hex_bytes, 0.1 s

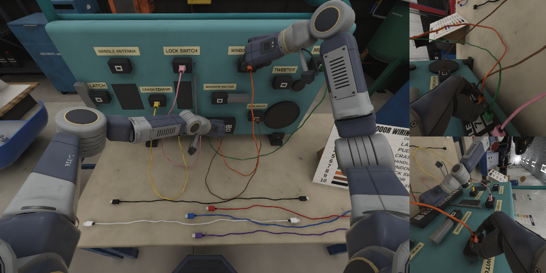R 152 259 542, -1 70 71, -100 3 -5, 6, tips 17 32 124, 16 62 126, 7 45 62, -10 43 56, -22 42 51. L 47 575 539, -3 73 68, -98 -15 11, 2, tips 27 -38 121, 15 -64 126, 7 -45 63, -10 -43 56, -22 -42 51. Base. Head 0 48. Camera 710, 0 74 67, 100 0 0

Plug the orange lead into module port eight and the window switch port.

8018077E8800800800E257FD7E78007FB80D7FF8008008008008008008008008007FF8097E3800800800F87800800800800800800800800800800800800800800800800800800800800
